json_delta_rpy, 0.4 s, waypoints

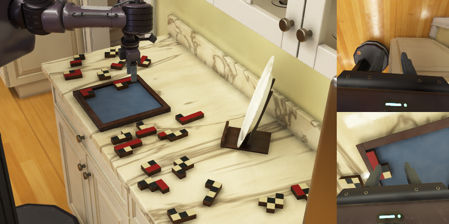R 423 -291 80, 0 0 -100, -60 -80 0, 52. L 500 310 78, 0 -1 -100, 86 -50 0, 37. Base. Camera -963 -1425 1096, 68 47 -55, 57 -82 0

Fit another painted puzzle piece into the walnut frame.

{"right": {"position": {"x": 22.2, "y": -132.3, "z": -0.6}, "rotation": {"roll": 0.3, "pitch": 0.2, "yaw": -25.1}, "grip": 0.56}, "left": {"position": {"x": 0.5, "y": -1.4, "z": 0.4}, "rotation": {"roll": 0.1, "pitch": 0.0, "yaw": 0.0}}}
